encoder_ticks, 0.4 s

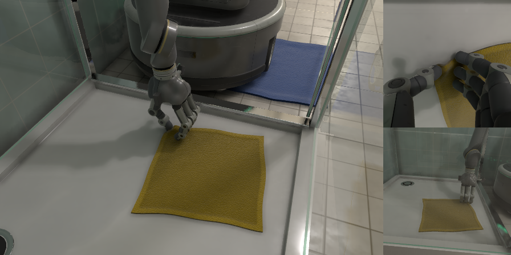R joints 11 48 19 119 -35 19 -59, 508 80 65, 1 10 -99, 7 99 10, 22, tips 0 -22 173, 30 23 177, 0 23 177, -30 23 177. Torso joints 79. Camera 1102 353 668, -68 -25 -68, -34 94 -1
2169,2592,2267,3398,1648,2268,1372,22,0,-22,173,30,23,177,0,23,177,-30,23,177,79

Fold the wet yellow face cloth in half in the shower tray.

2202,2601,2294,3400,1655,2256,1357,14,0,-19,173,30,20,177,0,20,177,-30,20,177,79
